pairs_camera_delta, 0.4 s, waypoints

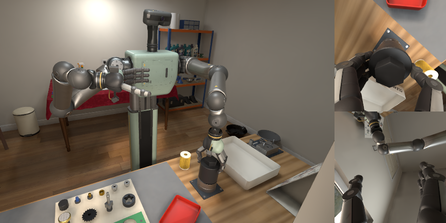R -81 -106 694, 98 4 18, -12 -59 80, 126, tips 0 -75 145, 23 74 147, 0 74 147, -23 74 147. L 201 244 854, -3 91 41, -87 -23 44, 83, tips 0 51 145, 23 -46 147, 0 -50 146, -23 -43 146. Base. Camera 710, 5 -91 -42

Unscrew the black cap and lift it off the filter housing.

R: position x=+0 y=+0 z=+0 rotation rx=-0.1 ry=+0.0 rz=+0.0 | L: position x=-2 y=+0 z=-1 rotation rx=+0.1 ry=+0.5 rz=+0.2 grip=+2 thumb thumb_x=+0 thumb_y=+1 thumb_z=+0 index index_x=+0 index_y=-1 index_z=+0 middle middle_x=+0 middle_y=-1 middle_z=+0 ring ring_x=+0 ring_y=-1 ring_z=+0 | base forward=+0 left=+0 turn_left=+0.0
